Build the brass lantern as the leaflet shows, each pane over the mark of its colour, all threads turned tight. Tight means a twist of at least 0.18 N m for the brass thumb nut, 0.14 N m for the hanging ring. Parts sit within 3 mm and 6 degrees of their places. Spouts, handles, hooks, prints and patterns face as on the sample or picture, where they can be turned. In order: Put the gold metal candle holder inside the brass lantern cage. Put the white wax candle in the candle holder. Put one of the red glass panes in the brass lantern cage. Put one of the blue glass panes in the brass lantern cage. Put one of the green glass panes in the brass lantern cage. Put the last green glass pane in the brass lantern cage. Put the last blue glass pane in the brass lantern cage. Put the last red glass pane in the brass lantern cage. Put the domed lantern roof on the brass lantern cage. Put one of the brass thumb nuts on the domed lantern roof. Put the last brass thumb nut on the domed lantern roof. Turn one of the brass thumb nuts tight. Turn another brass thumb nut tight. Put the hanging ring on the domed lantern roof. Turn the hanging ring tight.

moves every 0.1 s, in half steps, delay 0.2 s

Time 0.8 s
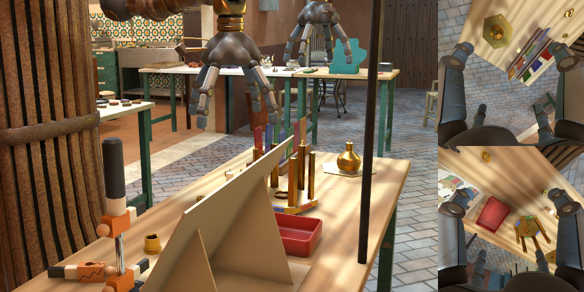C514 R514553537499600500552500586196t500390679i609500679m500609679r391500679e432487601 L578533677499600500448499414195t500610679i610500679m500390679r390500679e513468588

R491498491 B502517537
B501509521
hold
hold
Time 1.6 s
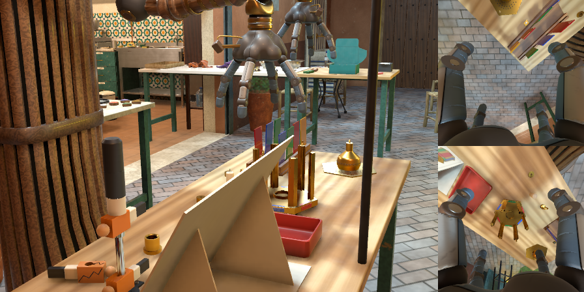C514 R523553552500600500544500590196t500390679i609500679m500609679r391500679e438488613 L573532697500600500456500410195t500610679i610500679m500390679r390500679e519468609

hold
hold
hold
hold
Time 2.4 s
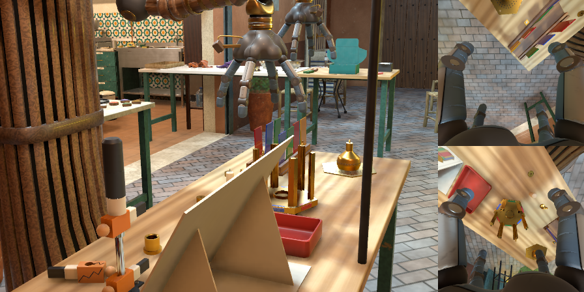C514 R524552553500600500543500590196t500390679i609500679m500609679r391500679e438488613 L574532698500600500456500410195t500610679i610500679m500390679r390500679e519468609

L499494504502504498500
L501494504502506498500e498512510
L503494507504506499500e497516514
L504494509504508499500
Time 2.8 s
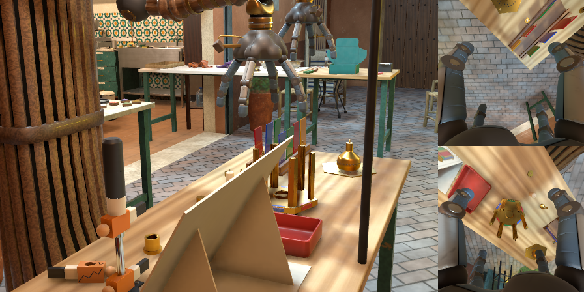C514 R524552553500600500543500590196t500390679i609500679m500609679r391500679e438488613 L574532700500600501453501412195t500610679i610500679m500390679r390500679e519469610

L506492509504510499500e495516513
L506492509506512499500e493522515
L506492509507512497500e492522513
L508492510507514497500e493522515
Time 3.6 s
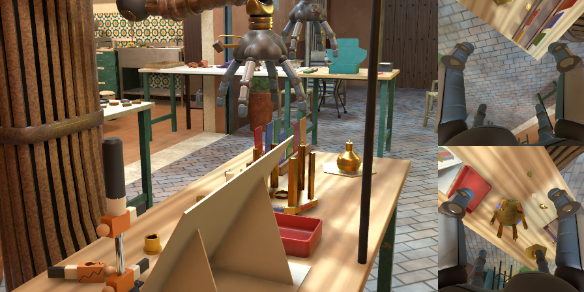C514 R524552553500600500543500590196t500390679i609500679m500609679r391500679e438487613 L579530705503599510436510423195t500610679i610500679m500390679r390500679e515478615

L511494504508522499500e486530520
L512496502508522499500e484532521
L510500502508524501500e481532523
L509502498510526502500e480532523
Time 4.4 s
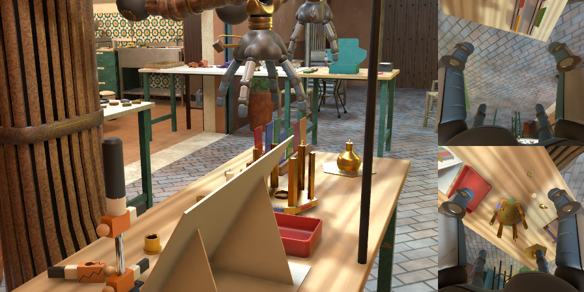C514 R524552553500600500543500590196t500390679i609500679m500609679r391500679e438487613 L585531705504597522412514455195t500610679i610500679m500390679r390500679e506493624

L502520480507534507500e471536527
L501524474505536507500e468536529
L502528466503538507500e468534533
L508532459495538503500e469530535
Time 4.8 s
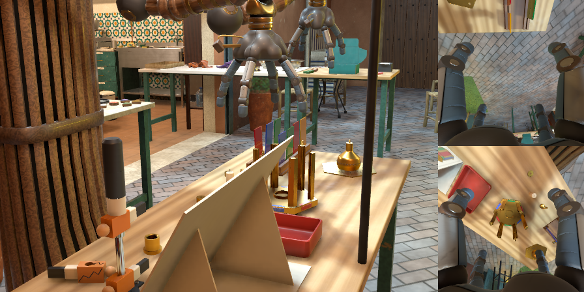C514 R524553553500600500543500590196t500390679i609500679m500609679r391500679e438488613 L586535701505597525403511477195t500610679i610500679m500390679r390500679e499501630

L515528452486536497500e475526534
L519518451481532492500e484518530
L521508451478526488500e489512524
L522502449474524485500e492510523
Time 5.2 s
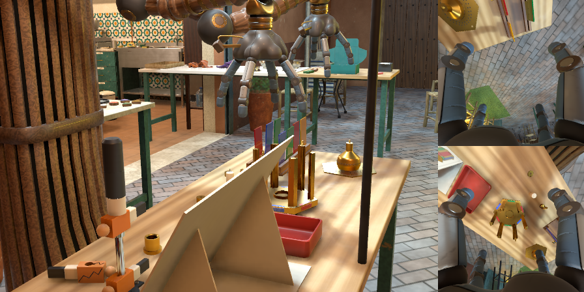C514 R524552553500600500543500590196t500390679i609500679m500609679r391500679e438488613 L590542690512598514401511505195t500610679i610500679m500390679r390500679e493507637

L520496447474524485500e494510523
L516492444474524485500e494508523
L513490441472526485500e494508523
L509486439472526485500e493508525
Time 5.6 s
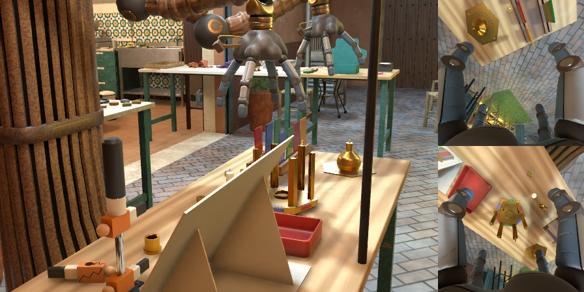C514 R524552553500600500543500590196t500390679i609500679m500609679r391500679e438488613 L595542677522597493405523521195t500610679i610500679m500390679r390500679e490510642

L505482438472528485500e491508525
L501478437470528484500e492506523
L496476434470528484500e490508521
L490472433470528484500e490508521
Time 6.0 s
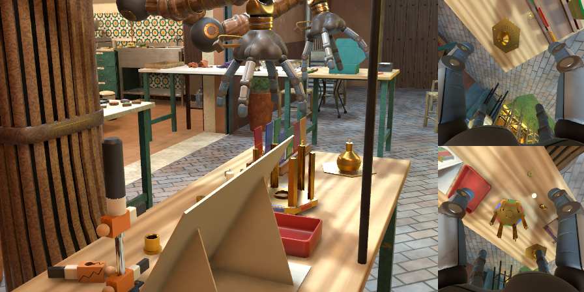C514 R524552553500600500543500590196t500390679i609500679m500609679r391500679e438487613 L597539664528592472413536532195t500610679i610500679m500390679r390500679e487512647

L484468434470528486500e490508523
L478466435470530486500e488508522
L474462434470530484500e488508520
L470458433468530484500e488506518
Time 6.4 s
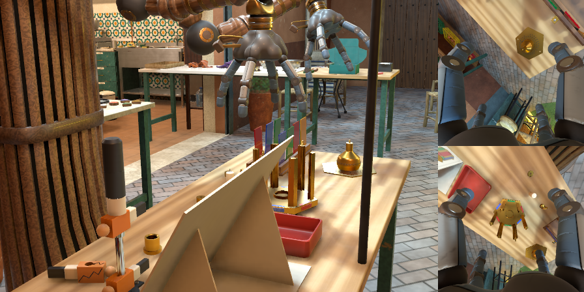C514 R524552553500600500543500590196t500390679i609500679m500609679r391500679e438488613 L594533649528581448425552541195t500610679i610500679m500390679r390500679e483515651

L468452429470530488500e492504519
L475454428476524496500e502500521
L490466435487514504500e513494519
L504478446499506508500e523488517
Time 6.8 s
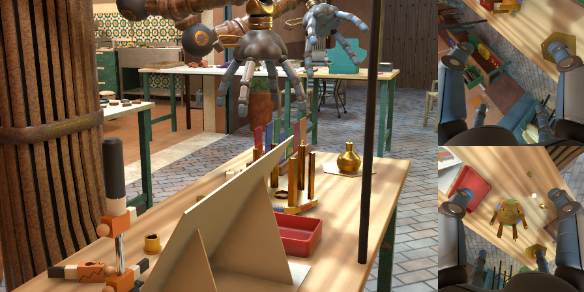C514 R524552553500600500543500590196t500390679i609500679m500609679r391500679e438488613 L587524631519567428439566544195t500610679i610500679m500390679r390500679e480517655

L511486453506500511500e528486515
L508492457508498512500e528488515
L505496460508498512500e525488517
L503502464510498512500e523488517
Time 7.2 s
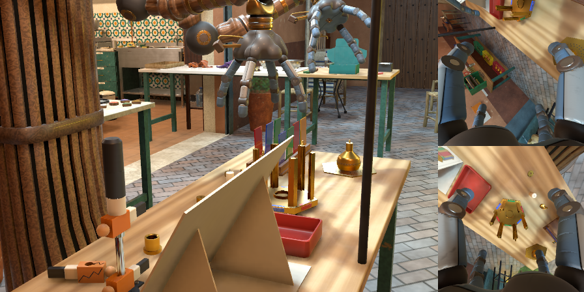C514 R524553553500600500543500590196t500390679i609500679m500609679r391500679e438488613 L589522621513571431434558547195t500610679i610500679m500390679r390500679e484515659

L500504467512496510500e521486518
L498508469512496510500e519488520
L495512473514496511500e519488520
L492516476514496511500e519488520
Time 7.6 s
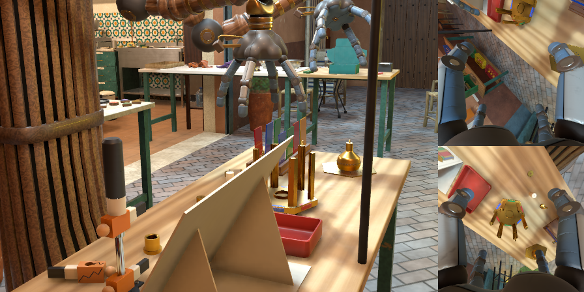C514 R524552553500600500543500590196t500390679i609500679m500609679r391500679e438487613 L589524614508578438428547551195t500610679i610500679m500390679r390500679e488512662

L493512480515494509500e520488524
L496504487513496506500e522486526
L501488496512498502500e525482531
L506476503511498498500e528476536
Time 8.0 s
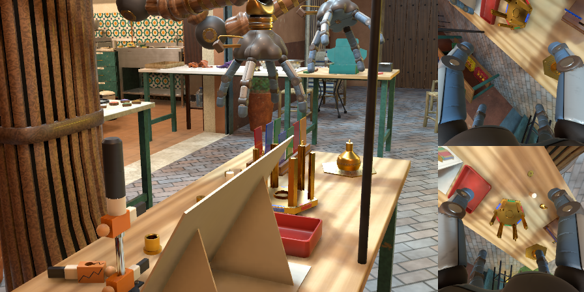C514 R524553553500600500543500590196t500390679i609500679m500609679r391500679e438488613 L589527611505584447423537552195t500610679i610500679m500390679r390500679e492510667

L506470509511500494500e529474542
L505468515513502494500e528472544
L501472518513500496500e526472546
L498476520511500496500e524472547
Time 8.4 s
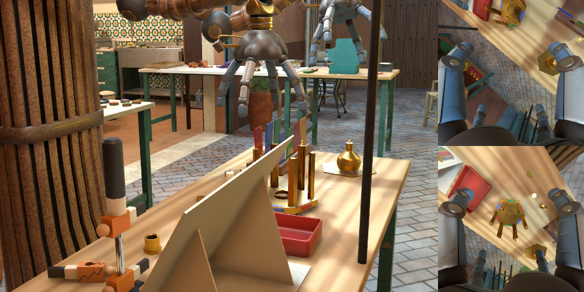C514 R524552553500600500543500590196t500390679i609500679m500609679r391500679e438487613 L591521614508589456424534556195t500610679i610500679m500390679r390500679e497505676

L496482524513500496500e520474548
L493488525513500498500e518472548
L489494526513500498500e514472547
L487498528512500500500e512474547
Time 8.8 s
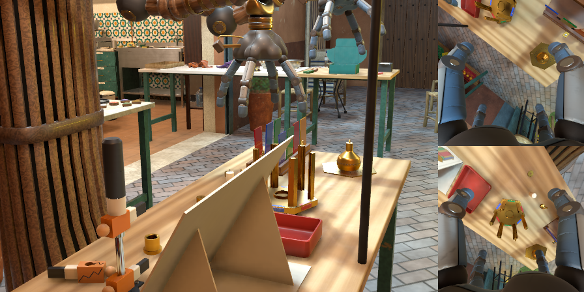C514 R524552553500600500543500590196t500390679i609500679m500609679r391500679e438488613 L591519619510593464425531558195t500610679i610500679m500390679r390500679e500500686

L486502530512500500500e510474545
L484506532512500502500e508474544
L480510533512500502500e504474543
L480512533514498503500e503476541
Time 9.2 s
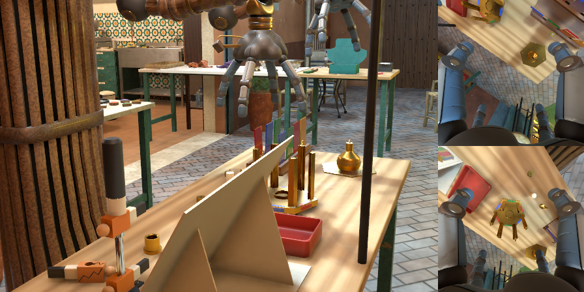C514 R524552553500600500543500590196t500390679i609500679m500609679r391500679e438488613 L588520626510596473424525560195t500610679i610500679m500390679r390500679e501495697

L480512533514498503500e503476539
L477514534511498504500e501476539
L477516534509498504500e499478536
L477516534509498504500e498480534
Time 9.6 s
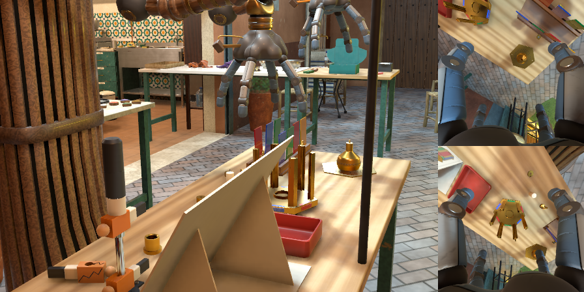C514 R524552553500600500543500590196t500390679i609500679m500609679r391500679e438488613 L584524635508598483423517561195t500610679i610500679m500390679r390500679e500491706

L476516532511498506500e498480530
L476516532509498506500e499480528
L476516530509498504500e495482528
L476516528509498504500e496484524
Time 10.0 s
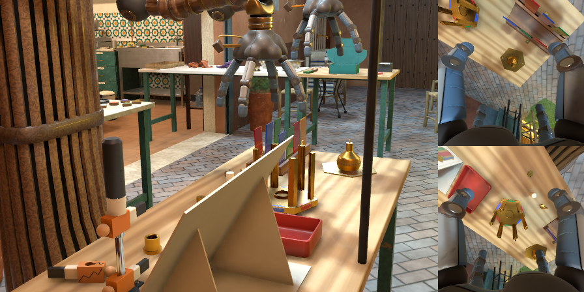C514 R524552553500600500543500590196t500390679i609500679m500609679r391500679e438488613 L580528642506599489421511561195t500610679i610500679m500390679r390500679e499487713

L477514526507498505500e496486522
L477512524505498505500e496488520
L480512523506498503500e497488518
L482510521506500503500e499488514
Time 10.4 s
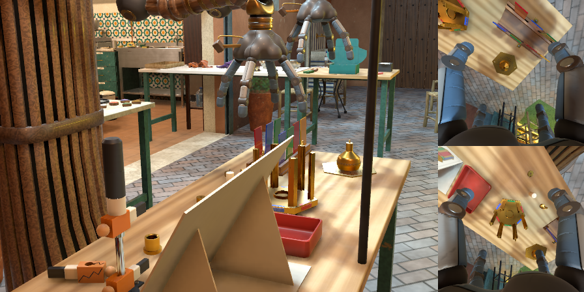C514 R524552553500600500543500590196t500390679i609500679m500609679r391500679e438488613 L575532649503600495420505560195t500610679i610500679m500390679r390500679e497485719

L485508517506500503500e500490512
L485506514506498503500e500492510
L488506512e501492508
L490504508502500502500
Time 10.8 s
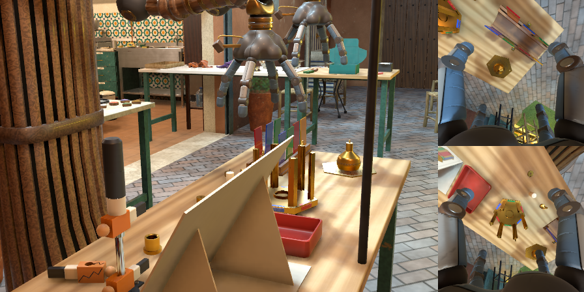C514 R524552553500600500543500590196t500390679i609500679m500609679r391500679e438488613 L572534653501600499420501559195t500610679i610500679m500390679r390500679e495483722

L491502506
hold
hold
hold
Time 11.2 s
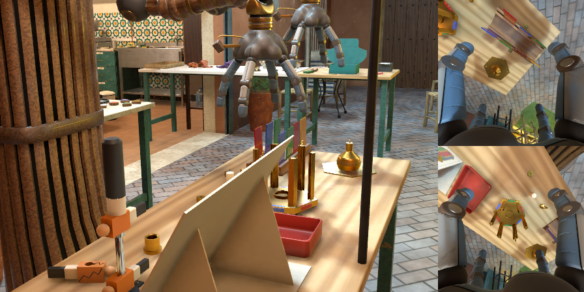C514 R524552553500600500543500590196t500390679i609500679m500609679r391500679e438488613 L571535654500600499420500560195t500610679i610500679m500390679r390500679e495482723

hold
hold
L494496499
hold
L494496499
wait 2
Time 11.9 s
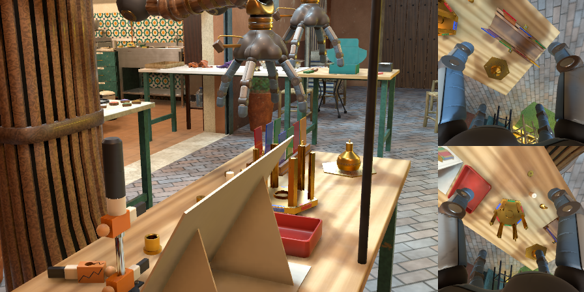C514 R524552553500600500543500590196t500390679i609500679m500609679r391500679e438488613 L571535654500600499420500560195t500610679i610500679m500390679r390500679e494482723

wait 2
R498498500
R502498500500502498500
R504496499e501504492
R506496499499504496500e500508490
R510496500499506496500e500508490
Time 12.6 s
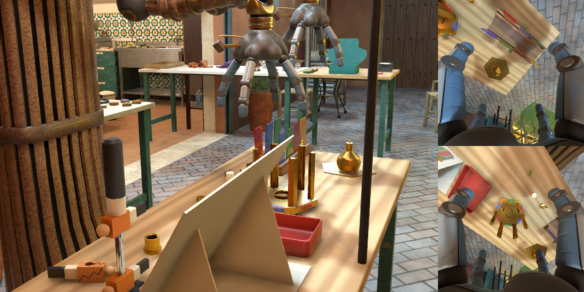C514 R525552553501600500544500590196t500390679i609500679m500609679r391500679e438488612 L571535654500600499420500560195t500610679i610500679m500390679r390500679e494482723

R512494500499506494500e502508490
R514492501499506494500e500510488
R518492503501508492500e499512486
R519494506501508492500e499514484
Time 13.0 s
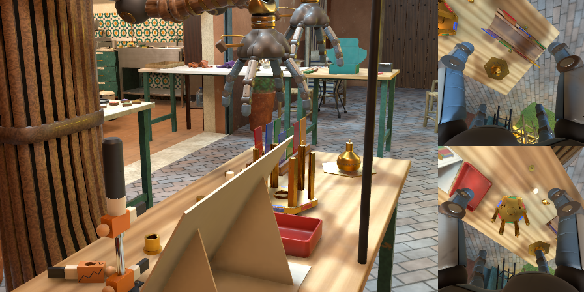C514 R527551553504600499548499588196t500390679i609500679m500609679r391500679e437490610 L571535654500600499420500560195t500610679i610500679m500390679r390500679e494482723

R519494506499508492500e497516481
R521492508499510492500e495518481
R523494510502510490500e496518479
R522494514504510491500e494520477
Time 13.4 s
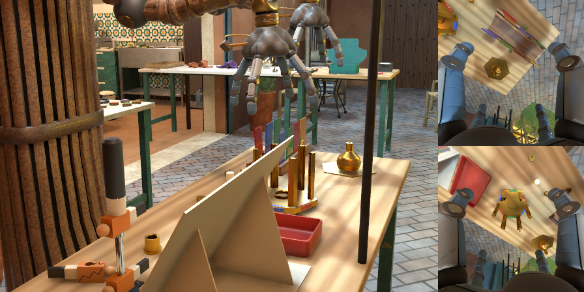C514 R533550555509600498553497585196t500390679i609500679m500609679r391500679e436494607 L571535654500600499420500560195t500610679i610500679m500390679r390500679e494482723

R521494518504510491500e493522474
R520496522504512491500e491522474
R520500526506512491500e489524473
R517502532506512491500e487524471
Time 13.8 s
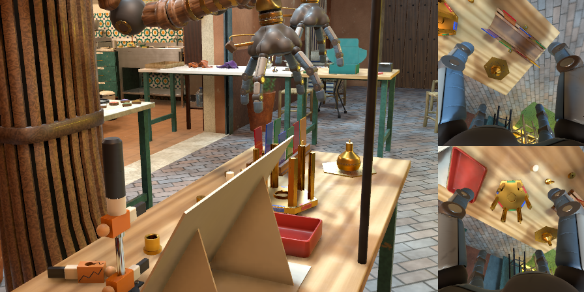C514 R539549559516599499561491579196t500390679i609500679m500609679r391500679e434499601 L571535654500600499420500560195t500610679i610500679m500390679r390500679e494482723

R512504535508512491500e485524471
R507508538508512491500e483526468
R504512535507512495500e484528465
R498516522505512497500e487526459
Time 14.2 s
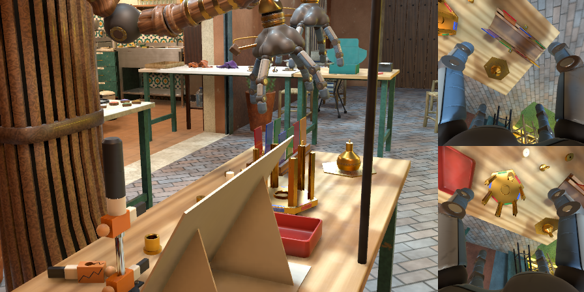C514 R543550566521598501567485573196t500390679i609500679m500609679r391500679e429505595 L571535654500600499420500560195t500610679i610500679m500390679r390500679e494482723

R493518503498512498500e486526455
R487522492496512499500e486526453
R483528491496512501500e484524452
R477534494494512501500e480524452
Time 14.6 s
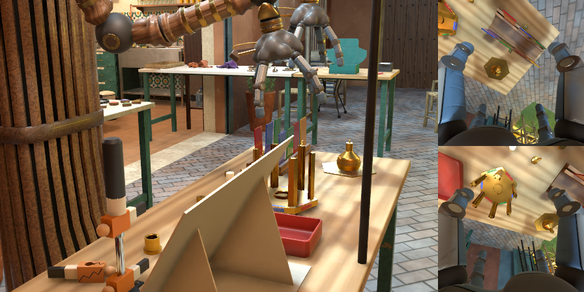C514 R543554570523597499573484566196t500390679i609500679m500609679r391500679e426511585 L571535654500600499420500560195t500610679i610500679m500390679r390500679e494482723

R472538497494512501500e478524453
R477530504e483518460
R495504513500500498500e502508470
R514478523501496496500e516498479
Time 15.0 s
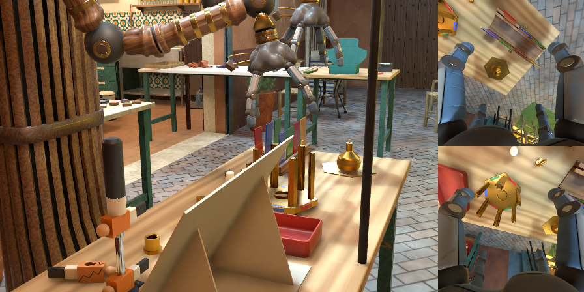C514 R538562569521597492579487560196t500390679i609500679m500609679r391500679e420516575 L571535654500600499420500560195t500610679i610500679m500390679r390500679e494482723

R522466524503492494500e523494484
R522462524503490494500e525492484
R518464524503490494500e524494482
R516466523501490494500e524494480
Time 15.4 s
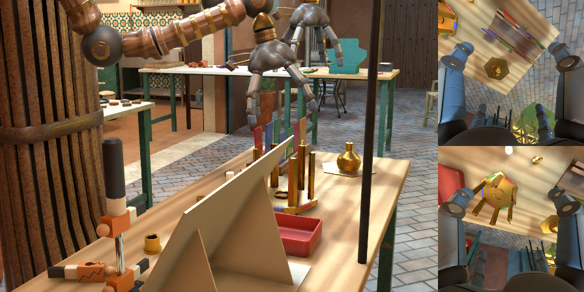C514 R541558574524597494576485563196t500390679i609500679m500609679r391500679e424516571 L571535654500600499420500560195t500610679i610500679m500390679r390500679e494482723

R514470521501488494500e522494480
R510472520501488496500e522494478
R508474522501490496500e521494475
R505478519500490498500e519494475
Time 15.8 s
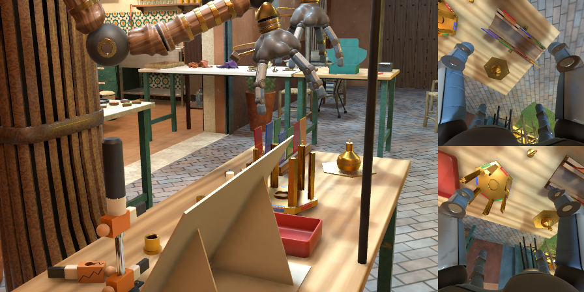C514 R546550580528596497570482570196t500390679i609500679m500609679r391500679e427515566 L571535654500600499420500560195t500610679i610500679m500390679r390500679e494482723

R501482518500488498500e519494475
R497486518500488500500e517496473
R493490515498488500500e515496472
R490496512498488500500e513496472
